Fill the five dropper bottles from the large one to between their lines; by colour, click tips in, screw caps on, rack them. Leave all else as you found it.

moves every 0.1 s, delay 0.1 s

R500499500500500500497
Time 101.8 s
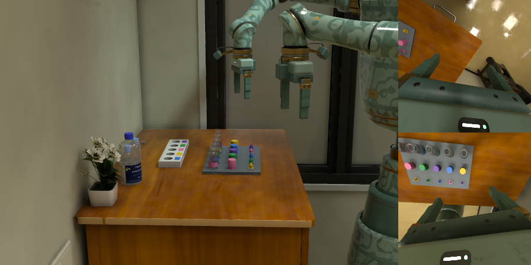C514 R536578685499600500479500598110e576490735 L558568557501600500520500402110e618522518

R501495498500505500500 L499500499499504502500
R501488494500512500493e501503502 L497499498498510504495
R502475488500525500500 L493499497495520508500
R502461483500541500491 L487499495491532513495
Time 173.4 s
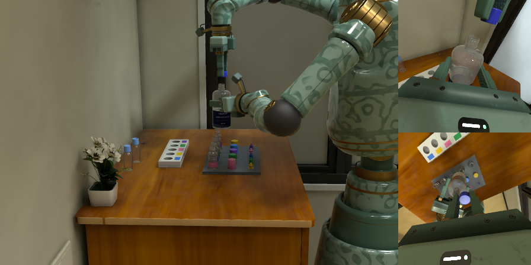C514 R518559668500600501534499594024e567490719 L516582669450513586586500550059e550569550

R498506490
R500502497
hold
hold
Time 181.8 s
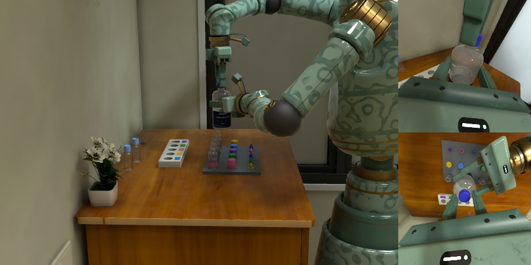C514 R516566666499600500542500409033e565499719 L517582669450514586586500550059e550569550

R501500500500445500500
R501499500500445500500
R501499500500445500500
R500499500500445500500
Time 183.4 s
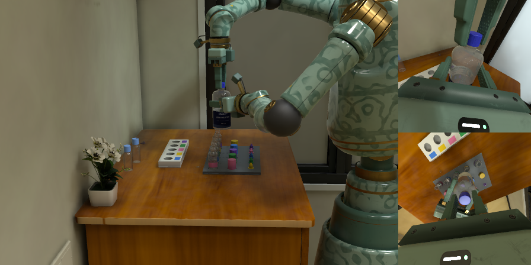C514 R517567666500600499535501594033e565495717 L517582669450514586586500550059e550569550

hold
R500499500500500500500
hold
hold
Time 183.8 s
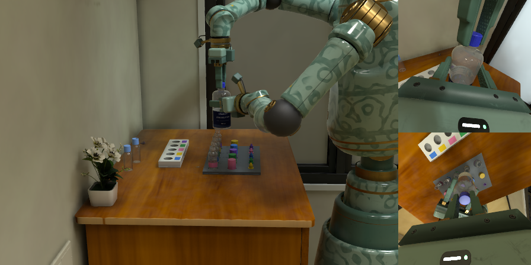C514 R517567666500600500535501594024e565495717 L516582669450514586586500551059e550569550

R501500500500500500490
hold
hold
hold
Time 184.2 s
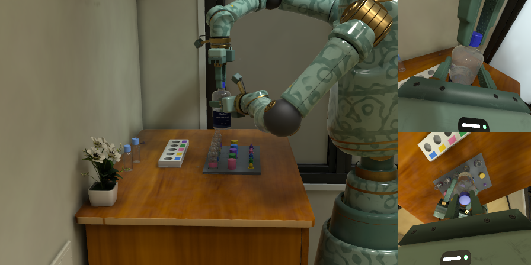C514 R517567666500600500535501594024e565495717 L517582669450514586586500550059e550569550

R500499500500522500500
R500499500500544500500
R500499500500553500500
R501499500500553500500
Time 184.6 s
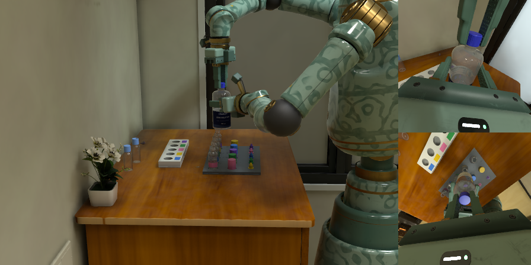C514 R517567666500600500577500564024e565496718 L516582669450514586586499551059e550569550

R501499499500553500500
R500499499500554500500
R500499499500553500500
R500499499500553500500
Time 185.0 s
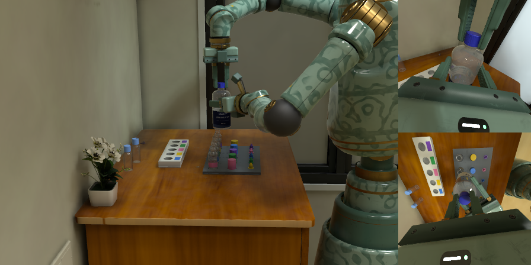C514 R517567666500600500599500490024e565497718 L516582669450514585586499551059e550569550

R500499500500554500500
R500499500500554500500
R500499499500554501500
R500499499500553501500
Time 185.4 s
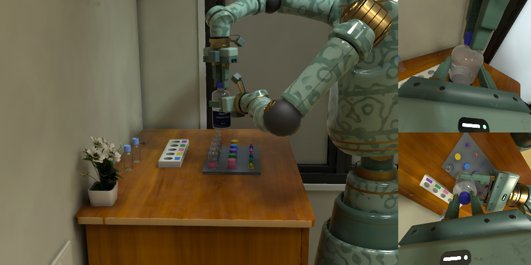C514 R517568666500600500562500421024e565499718 L516582669450514585586499551059e550569550

R500499500500553500500
R499499500500554500500
R499499500500554501500
R499499500500553501500
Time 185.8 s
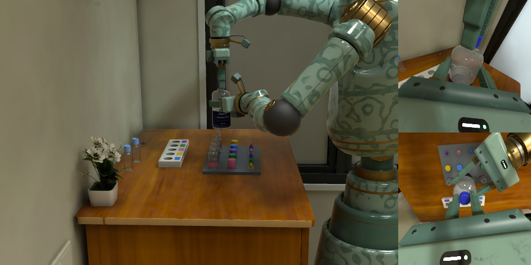C514 R517568666500600500486500401024e564501719 L516582669450514585586499551059e550569550

R499498500500553501500
R499498500500554500500
R499499500500554500500
R499499500500554501500
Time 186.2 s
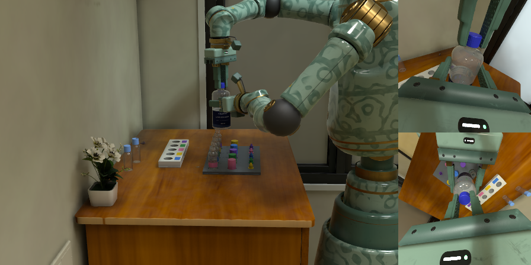C514 R517568666500600500420500441024e564503720 L516582669450514585586499551059e549568550

R500498501500553501500
R500498501500553500500
R499499501500554500500
R499499500500551500500
